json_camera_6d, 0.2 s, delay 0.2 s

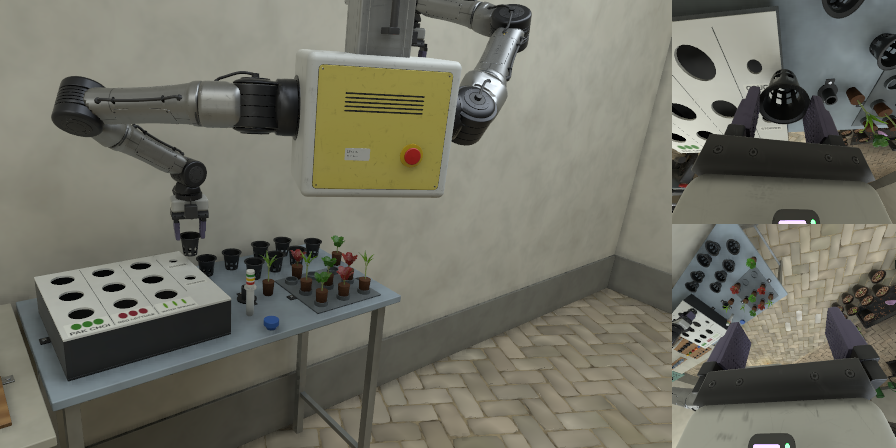R 210 -493 1618, -7 94 33, 98 0 22, 94. L -400 25 1445, -7 94 33, 93 -6 37, 54. Base. Camera 706, 7 -94 -33
{"right": {"position": [0.210, -0.493, 1.618], "rotation": [-0.204, -0.336, 0.919, 0.976, -0.002, 0.216], "gripper": 0.094}, "left": {"position": [-0.400, 0.025, 1.445], "rotation": [-0.371, -0.332, 0.867, 0.926, -0.064, 0.372], "gripper": 0.054}, "base": [0.000, 0.000, 0.000]}

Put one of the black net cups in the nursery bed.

{"right": {"position": [0.210, -0.493, 1.618], "rotation": [-0.204, -0.337, 0.919, 0.976, -0.003, 0.216], "gripper": 0.094}, "left": {"position": [-0.482, 0.021, 1.387], "rotation": [-0.372, -0.330, 0.868, 0.926, -0.061, 0.374], "gripper": 0.053}, "base": [0.000, 0.000, 0.000]}
